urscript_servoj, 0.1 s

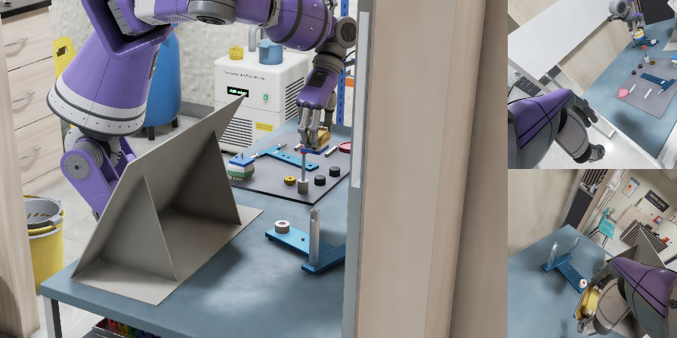R joints 135 48 -130 91 89 -101 152, 473 -376 176, 0 1 -100, -43 -90 -1, 53, tips 15 11 124, 24 79 126, 6 78 126, -10 44 55. L joints 82 72 -38 113 96 -79 -7, 448 265 292, 0 0 -100, -71 71 0, 39, tips 15 -20 124, 24 -73 125, 7 -74 126, -10 -41 66. Torso joints 468. Base. Camera 510 -1973 798, -10 91 -40, 99 11 0
servoj([2.3647, 0.8340, -2.2734, 1.5928, 1.5591, -1.7607, 2.6528]) # right
rq_move(115) # right
set_thumb([0.015, 0.011, 0.124]) # right
set_index([0.024, 0.079, 0.126]) # right
set_middle([0.006, 0.078, 0.126]) # right
set_ring([-0.010, 0.044, 0.055]) # right
servoj([1.4364, 1.2631, -0.6552, 1.9794, 1.6809, -1.3759, -0.1207]) # left
rq_move(152) # left
set_thumb([0.015, -0.020, 0.124]) # left
set_index([0.024, -0.073, 0.125]) # left
set_middle([0.007, -0.074, 0.126]) # left
set_ring([-0.010, -0.041, 0.066]) # left
set_torso([0.468])
set_base([0.000, 0.000, 0.0000])

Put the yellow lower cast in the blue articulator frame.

servoj([2.3726, 0.8945, -2.3115, 1.4792, 1.5276, -1.7511, 2.5628]) # right
rq_move(154) # right
set_thumb([0.016, 0.025, 0.123]) # right
set_index([0.023, 0.072, 0.125]) # right
set_middle([0.006, 0.070, 0.124]) # right
servoj([1.4396, 1.2623, -0.6546, 1.9798, 1.6806, -1.3790, -0.1193]) # left
set_index([0.024, -0.074, 0.125]) # left
set_middle([0.006, -0.074, 0.126]) # left
set_base([0.000, 0.000, -0.0001])
